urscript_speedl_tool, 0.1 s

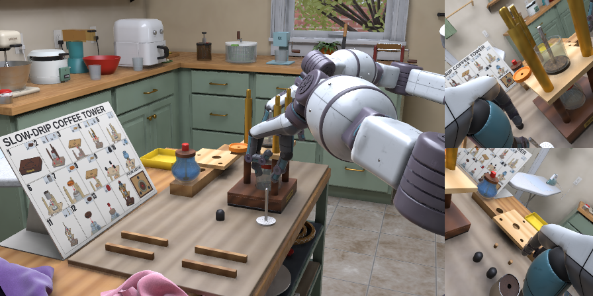R 188 440 1558, 1 100 0, -100 1 5, 82, tips 21 -11 153, 23 127 154, 8 55 100. L 107 411 1133, -8 100 5, 83 10 -56, 11, tips 22 -36 153, 23 -80 154, 8 -55 93. Base. Camera 559, 0 30 96, 100 0 0

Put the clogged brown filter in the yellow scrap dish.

speedl(in_tool([0.000, 0.000, 0.000, 0.00, 0.00, 0.00]), a=5) # right
rq_move(77) # right
set_thumb([0.000, 0.000, 0.000]) # right
set_index([-0.011, 0.000, -0.003]) # right
set_middle([0.005, 0.000, -0.012]) # right
speedl(in_tool([0.000, 0.000, 0.000, 0.00, 0.00, 0.00]), a=5) # left
rq_move(230) # left
set_thumb([0.000, 0.000, 0.000]) # left
set_index([0.000, 0.000, 0.000]) # left
set_middle([0.000, 0.000, 0.000]) # left
set_base([0.000, 0.000, 0.00])
